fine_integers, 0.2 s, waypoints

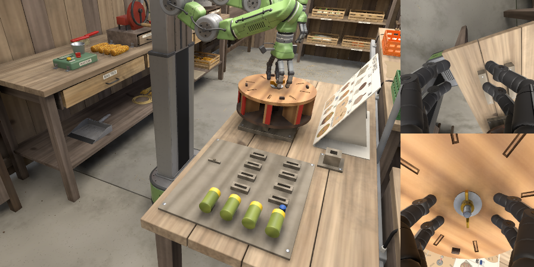R 471 -193 994, 0 -2 -100, -60 80 -2, 82, tips 18 -52 147, 18 46 147, -18 46 147, -18 -45 147. L 399 443 1007, -4 -13 -99, 94 -34 0, 50, tips 18 33 147, 18 -33 147, -18 -33 146, -18 33 147. Base. Camera 684 -1319 1414, -37 77 -52, 90 44 1
47146,-19345,99412,9873,-29807,267,8183,1842,-5202,14708,1842,4581,14674,-1842,4582,14674,-1842,-4541,14669,39900,44287,100687,24986,17597,-1647,4955,1842,3300,14675,1842,-3256,14666,-1842,-3259,14628,-1842,3286,14656,0,0,0

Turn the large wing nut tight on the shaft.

47119,-19408,99150,9936,-29832,26,7432,1842,-4728,14710,1842,4423,14673,-1842,4424,14673,-1842,-4428,14669,39943,44299,100681,24993,17591,-1641,5021,1842,3314,14674,1842,-3252,14665,-1842,-3234,14629,-1842,3267,14657,-5,0,2
